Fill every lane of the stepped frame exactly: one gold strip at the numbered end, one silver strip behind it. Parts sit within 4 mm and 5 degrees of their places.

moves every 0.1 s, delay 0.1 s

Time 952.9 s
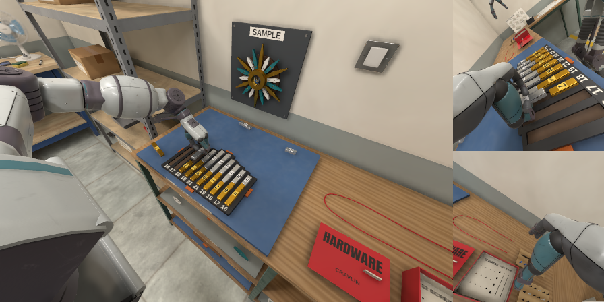C544 R654571257500600501562499578119t521486652i530630654m506630655e634538122 L472639397511599494419512557005t524460633i527425635m509444579e375544348 E539544

hold
hold
hold
hold
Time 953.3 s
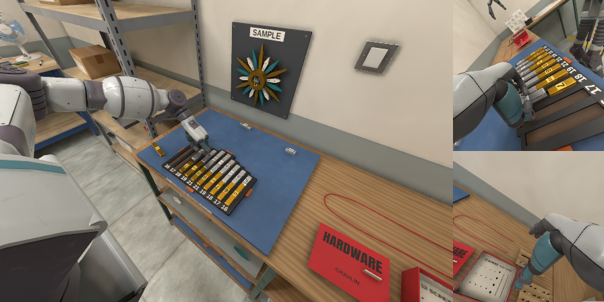C544 R654572257500600501562499578119t521486652i530630654m506630655e634537123 L473640397510599493419512558005t524460633i527425635m509444579e376544349 E539544

hold
L498503499500501500500
L497506497500502500500
L496507496
L497506497
L498505499499500499500
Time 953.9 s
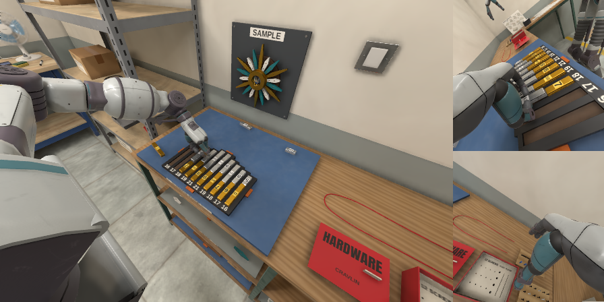C544 R654572257500600501562499578119t521486652i530630654m506630655e634537123 L472642396510599493421512559005t524460633i527425635m509444579e376544349 E539544

L499505500498500498500
hold
L500502500499500499500
L500500500
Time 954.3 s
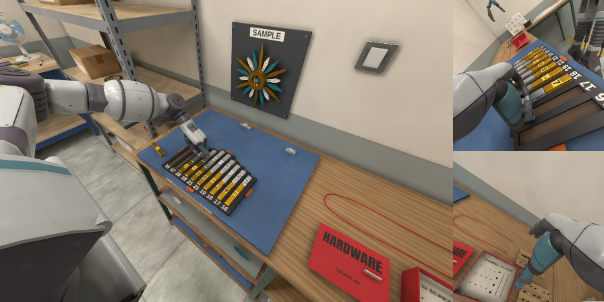C544 R654572257500600501562499578119t521486652i530630654m506630655e634537123 L471644396512599491421515559005t524460633i527425635m509444579e377545349 E539544

hold
hold
hold
hold
L500501500t501497499i500503499
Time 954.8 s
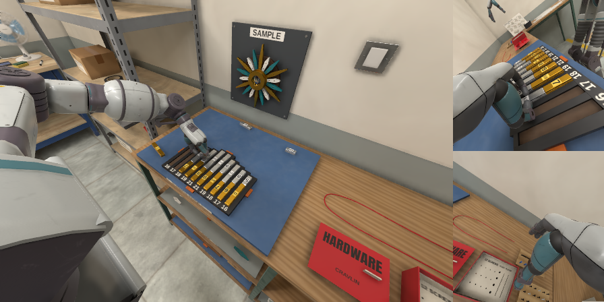C544 R654572257500600501562499578119t521486652i530630654m506630655e634537123 L471644396512599491421515559005t524460633i527425635m509444579e377545350 E539544

Lt499500500i500501500
L500499500t500501500i500499500
L500496500
L500489501501499500500t500502500i500498500
